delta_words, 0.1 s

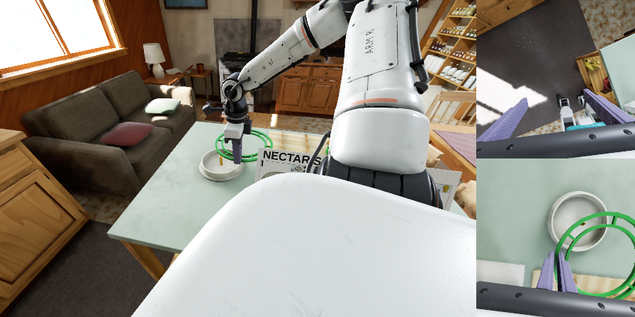R -1 419 497, 2 100 5, 21 -5 98, 8. L -431 116 -56, 0 100 0, 47 0 88, 128. Base. Head -62 40. Camera 525, 0 64 77, 100 0 0

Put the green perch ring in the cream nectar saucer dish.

R left 48 up 1 near 17 tipaway 1 close 8 L right 0 tipaway 0 B500500500
